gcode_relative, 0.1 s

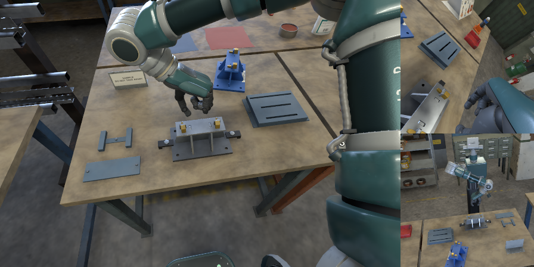R 458 -62 193, -14 -3 -99, 0 -100 3, 17, tips 15 25 124, 15 69 125, 6 44 74, -10 40 65, -21 39 59. Base. Head -10 54. Camera 126 -14 555, 58 -10 -81, -17 -99 0

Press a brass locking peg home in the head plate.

G91 G1 X0.1 Y-0.4 Z0.1 A0.0 B0.0 C1.2 S16.3
